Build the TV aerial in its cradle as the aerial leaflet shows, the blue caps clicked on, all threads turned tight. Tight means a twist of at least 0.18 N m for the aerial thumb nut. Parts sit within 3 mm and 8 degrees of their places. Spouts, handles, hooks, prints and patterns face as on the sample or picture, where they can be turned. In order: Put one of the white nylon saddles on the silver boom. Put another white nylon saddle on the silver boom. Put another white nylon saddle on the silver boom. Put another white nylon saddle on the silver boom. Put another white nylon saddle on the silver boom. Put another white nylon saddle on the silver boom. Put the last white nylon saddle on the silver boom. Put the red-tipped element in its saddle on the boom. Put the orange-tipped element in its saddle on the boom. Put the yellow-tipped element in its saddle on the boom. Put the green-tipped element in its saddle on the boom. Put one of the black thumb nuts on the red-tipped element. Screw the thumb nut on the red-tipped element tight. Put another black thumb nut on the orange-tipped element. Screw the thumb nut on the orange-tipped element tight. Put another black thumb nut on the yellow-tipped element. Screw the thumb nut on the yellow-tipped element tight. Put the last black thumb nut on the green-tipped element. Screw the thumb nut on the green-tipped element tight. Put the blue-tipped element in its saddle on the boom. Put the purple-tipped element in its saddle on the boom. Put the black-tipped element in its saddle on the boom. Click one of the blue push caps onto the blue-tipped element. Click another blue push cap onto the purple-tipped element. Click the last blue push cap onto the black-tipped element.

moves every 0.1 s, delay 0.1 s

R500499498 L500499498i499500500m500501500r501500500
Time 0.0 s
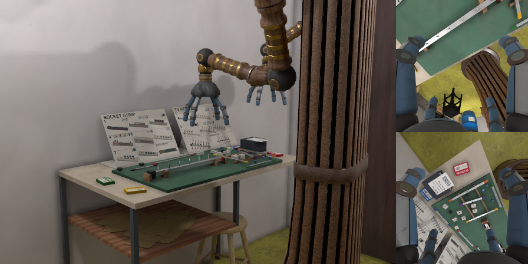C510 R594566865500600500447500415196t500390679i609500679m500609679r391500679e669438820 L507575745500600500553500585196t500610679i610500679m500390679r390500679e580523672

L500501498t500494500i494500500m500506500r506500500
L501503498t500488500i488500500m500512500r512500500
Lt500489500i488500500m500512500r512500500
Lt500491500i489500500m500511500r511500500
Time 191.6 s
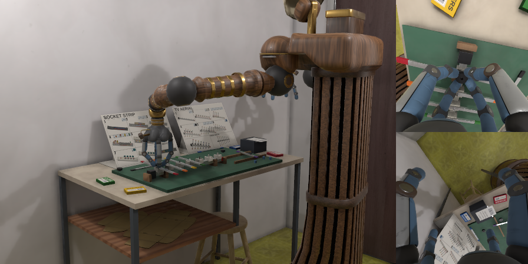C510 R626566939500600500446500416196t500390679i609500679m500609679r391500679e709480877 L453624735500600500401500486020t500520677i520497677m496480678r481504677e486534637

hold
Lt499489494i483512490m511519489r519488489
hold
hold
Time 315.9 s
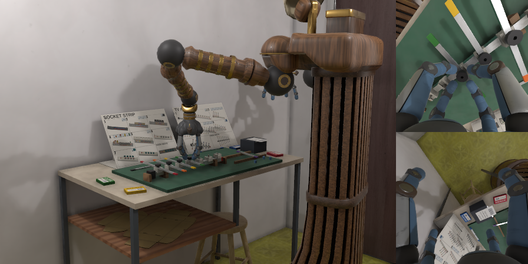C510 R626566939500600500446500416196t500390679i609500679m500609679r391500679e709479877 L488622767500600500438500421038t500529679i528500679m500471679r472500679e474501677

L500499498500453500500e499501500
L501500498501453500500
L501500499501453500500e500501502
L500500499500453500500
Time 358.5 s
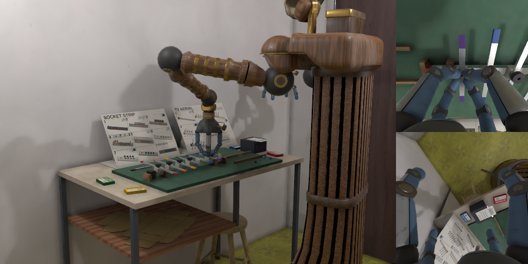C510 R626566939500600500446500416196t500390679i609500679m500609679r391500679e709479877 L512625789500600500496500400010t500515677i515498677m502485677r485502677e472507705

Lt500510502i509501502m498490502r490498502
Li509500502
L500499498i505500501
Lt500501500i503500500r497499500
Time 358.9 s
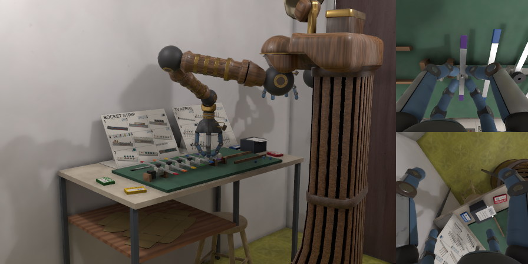C510 R626566939500600500446500416196t500390679i609500679m500609679r391500679e709479877 L512624789500600500496500400029t500524679i523500679m500476679r477500679e472506706

Lr498499500
hold
hold
L501499499501497500500r501500500
L501496499501495500500
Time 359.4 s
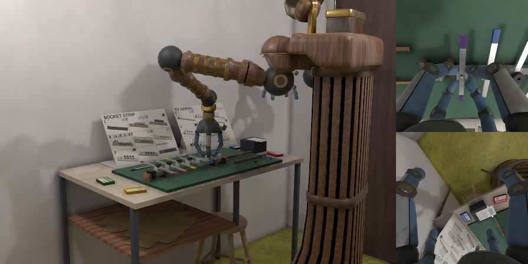C510 R626566939500600500446500416196t500390679i609500679m500609679r391500679e709479877 L512625789500600500496500400030t500525679i525500679m500475679r475500679e472506706

L500489498500496500500
L498481498500496500500
L490476498500491500500e503484492
L480477497500485500500e503484487
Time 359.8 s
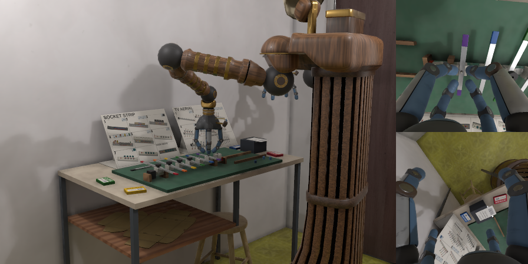C510 R626566939500600500446500416196t500390679i609500679m500609679r391500679e709479877 L511619789500600501505501400030t500525679i525500679m500475679r476500679e472504704

L471482497500482500500e502490485
L468488496500481500500e501495486
L466493496500481500500e500498487
L465495497500482500500e500499490
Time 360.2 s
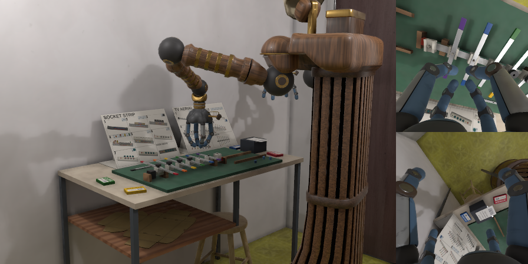C510 R626566939500600500446500416196t500390679i609500679m500609679r391500679e709479877 L500612788500600500529500404030t500525679i525500679m500475679r476500679e473498697

L465496497500482500500e500500492
L466497497500481500500e500500493
L466499496500481500500
L465499496500482501500
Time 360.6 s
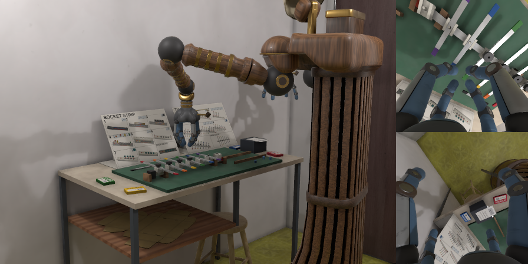C510 R626566939500600500446500416196t500390679i609500679m500609679r391500679e709479877 L483610787501600500558500418030t500525679i525500679m500475679r476500679e473498692

L465500496500482501500
L465500496500482501500
L466500496501482501500e499503499
L466500496501482500500e499503501
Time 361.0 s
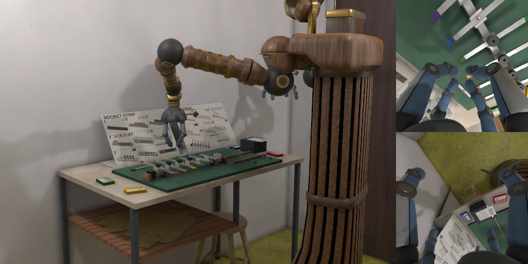C510 R626566939500600500446500416196t500390679i609500679m500609679r391500679e709479877 L467611786500600500578500438030t500525679i525500679m500475679r476500679e473500689

L466501496500481500500e499504502
L465502496500481501500
L465503496500482501500
L466504496500482501500
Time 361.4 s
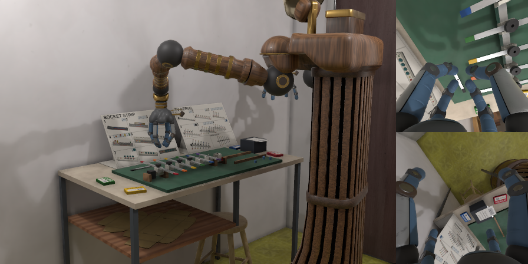C510 R626566939500600500446500416196t500390679i609500679m500609679r391500679e709479877 L451611784500600500593500463030t500525679i525500679m500475679r476500679e473501689

L467506497500482501500e498509508
L468507497501482501500e498508509
L474507497501485501500
L482506497500490501500
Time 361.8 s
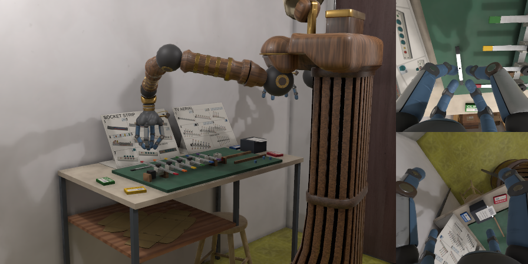C510 R626566939500600500446500416196t500390679i609500679m500609679r391500679e709479877 L438614783500600500599500487030t500525679i525500679m500475679r476500679e472505692

L491503498500495501500
hold
hold
L500499498500500500500
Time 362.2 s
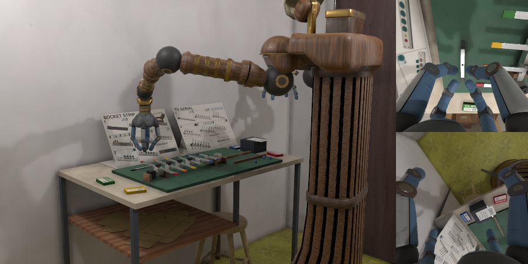C510 R626566939500600500446500416196t500390679i609500679m500609679r391500679e709479877 L433616783500600500600500496030t500525679i525500679m500475679r476500679e471507693

hold
L500500499
hold
hold
L501499498500504500500
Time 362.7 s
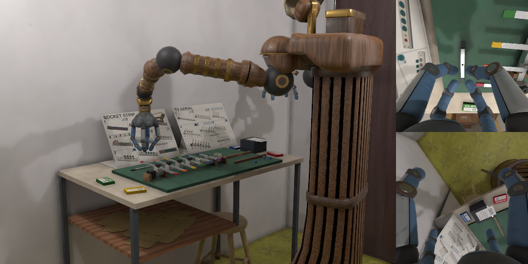C510 R626566939500600500446500416196t500390679i609500679m500609679r391500679e709479877 L433616783500600500600500497030t500525679i525500679m500475679r476500679e471507693

L501499498500507500500
L501500499501505500500
hold
L500499498500500500500
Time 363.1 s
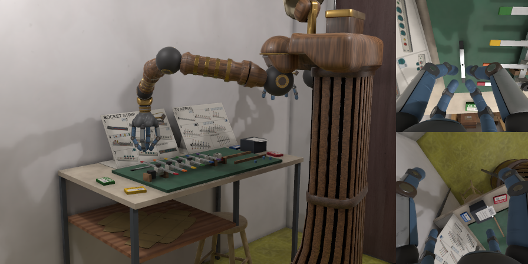C510 R626566939500600500446500416196t500390679i609500679m500609679r391500679e709479877 L433616783500600500599500490030t500525679i525500679m500475679r476500679e471508692

hold
L501501499
L501510499500499500500
L501520499500497500500
L500529499500496500500e498516508
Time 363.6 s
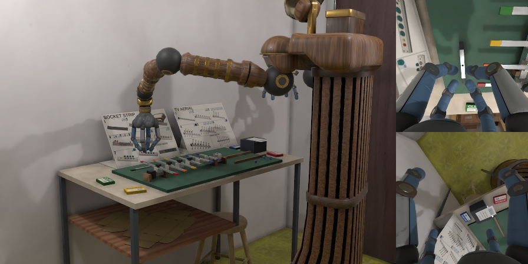C510 R627566939500600500446500416196t500390679i609500679m500609679r391500679e709479877 L433618783500600500600500490030t500525679i525500679m500475679r476500679e471509693

L500533499500496500500e498518509
L501530499e498519508
L500524498e498518506
L501518498e499514504
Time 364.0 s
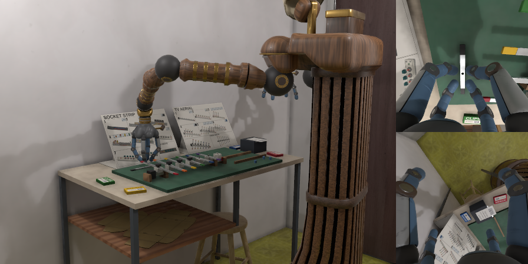C510 R626566939500600500446500416196t500390679i609500679m500609679r391500679e709479877 L433631783500600500600500496030t500525679i525500679m500475679r476500679e470516695

L501512499501500501500e499510505
L499506500
L497501502
L495499503
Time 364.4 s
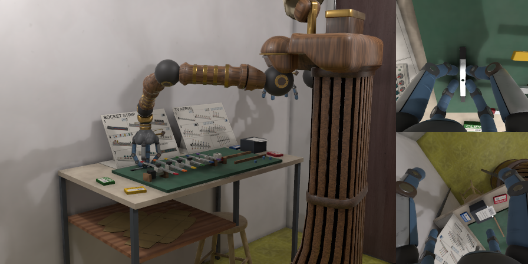C510 R626566939500600500446500416196t500390679i609500679m500609679r391500679e709479877 L433637783500600500600500496030t500525679i525500679m500475679r476500679e470520696

L494499503
L496499500
L498499496
L497499494
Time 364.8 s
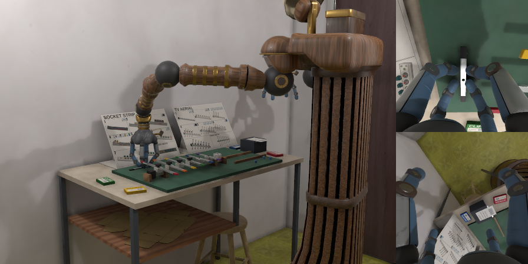C510 R626566939500600500446500416196t500390679i609500679m500609679r391500679e709479877 L431637785500600500600500495030t500525679i525500679m500475679r476500679e469521698

L497499495
hold
hold
Lt500497500i498500500m500503500r503500500
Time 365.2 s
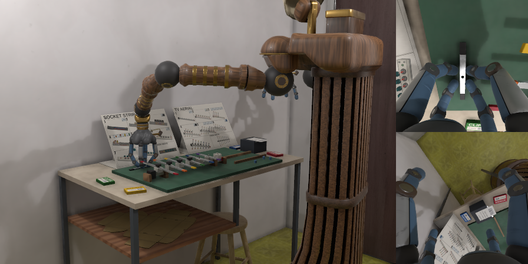C510 R626566939500600500446500416196t500390679i609500679m500609679r391500679e709479877 L430637783500600500600500496030t500525679i525500679m500475679r476500679e469521697

Lt500491500i492500500m500509500r508500500
Lt500489500i488500500m500512500r511500500
Lt500498499i497500499m500504499r504500499
Lt500496497i494500496m500507496r507500496
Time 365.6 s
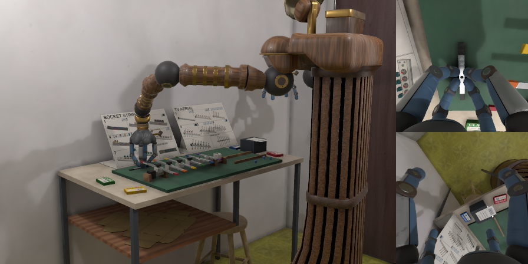C510 R626566939500600500446500416196t500390679i609500679m500609679r391500679e709479877 L430637783500600500600500496015t500516680i518500680m500482680r482500680e469521697

Lt500493497i491501496m500510495r510500495
Lt500492497i490501496m499510495r511500495
Lt500494498r510499496
Lm498509496
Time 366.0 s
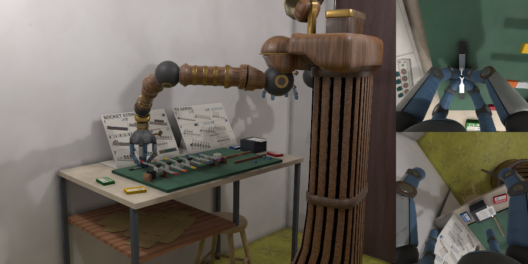C510 R626566939500600500446500416196t500390679i609500679m500609679r391500679e709479877 L430637783500600500600500496009t500514678i515498678m502485678r486502678e469521697

hold
hold
L500491498
L501480498500501500500e501487500
L505468499500507500500
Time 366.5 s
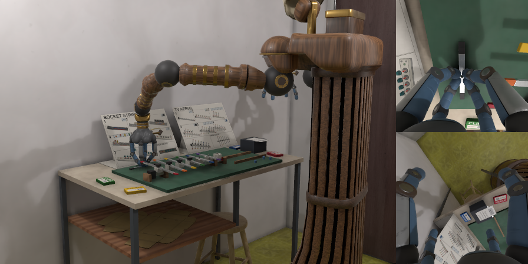C510 R626566939500600500446500416196t500390679i609500679m500609679r391500679e709479877 L430635783500600500600500495008t500514678i515498678m503486678r486503678e469521696

L510461500500514500500
L518463501500517500500e503479494
L527469503500518499500e503480497
L534476505500518499500e503483499
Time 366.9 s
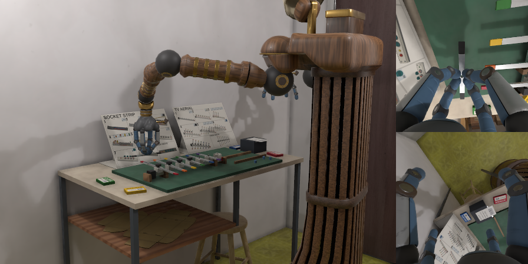C510 R626566939500600500446500416196t500390679i609500679m500609679r391500679e709479877 L434621784499600500598501478008t500514678i515498678m503486678r486503678e471510693

L537482506500518500500
L540489505500518500500
L541492505500518499500
L542496506499518499500e501495507
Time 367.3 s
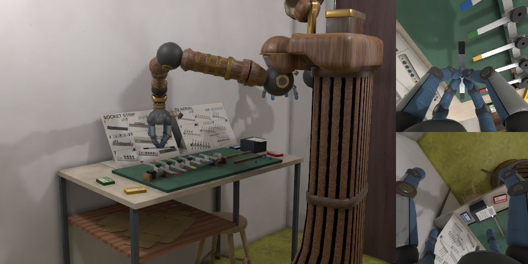C510 R626566940500600500446500416196t500390679i609500679m500609679r391500679e709479877 L453612787499600501586501449008t500514678i515498678m503486678r486503678e472503691

L542498506499518499500e501495510
L542499506500517499500e501496510
L542500506500517499500
L542500506500518500500
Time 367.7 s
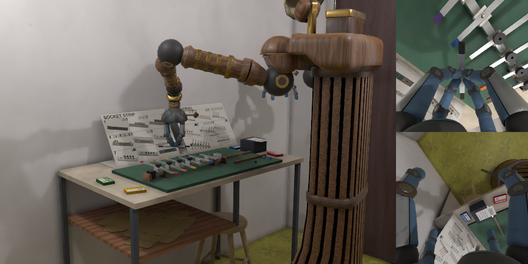C510 R626566940500600500446500416196t500390679i609500679m500609679r391500679e709479877 L471612791499600500569500428008t500514678i515498678m503486678r486503678e473500694

L542499506500518500500
L542499505500518499500e500501514
L542500505500518499500e501500518
L542501506500517499500e501501519
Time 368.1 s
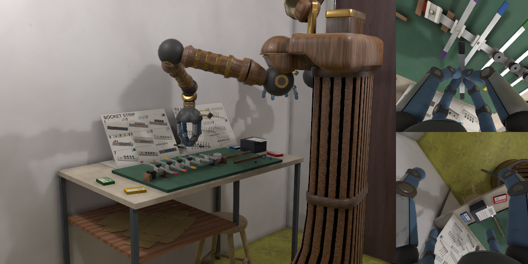C510 R626566939500600500446500416196t500390679i609500679m500609679r391500679e709479877 L490612794499600500546500411008t500514678i515498678m503486678r486503678e473499699

L542502506500517500500e501503521
L542503506500518500500e501504523
L542504506500518499500e501505523
L540507505500517499500e502507525
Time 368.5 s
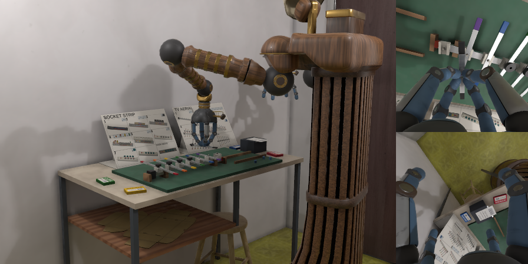C510 R626566939500600500446500416196t500390679i609500679m500609679r391500679e709479877 L508613798499600500520500402008t500514678i515498678m503486678r486503678e474499708

L536508504500515499500
L528507503500512500500
L519506502500509500500
L509504500
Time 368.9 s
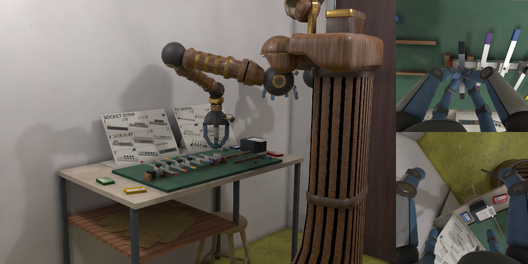C510 R626566940500600500446500416196t500390679i609500679m500609679r391500679e709479877 L521616800499600500501500400008t500514678i515498678m503486678r486503678e474502718

L502501499501501499500
hold
hold
hold
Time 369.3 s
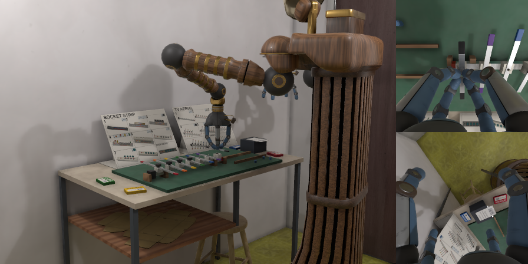C510 R626566939500600500446500416196t500390679i609500679m500609679r391500679e709479877 L523617800500600500497500400008t500514678i515498678m503486678r486503678e474504719

L501501499
L501504498
L501505497500501500500
L501505497
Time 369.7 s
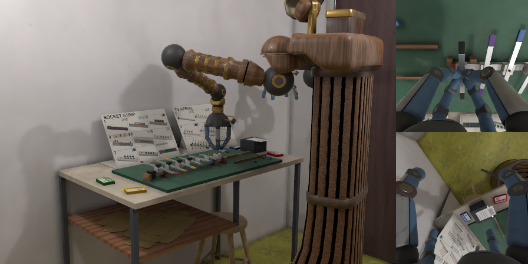C510 R626566940500600500446500416196t500390679i609500679m500609679r391500679e709479877 L524619800500600500497500400008t500514678i515498678m503486678r486503678e474504719

L501505498
L501505499
L500505499e501502505
L500505499
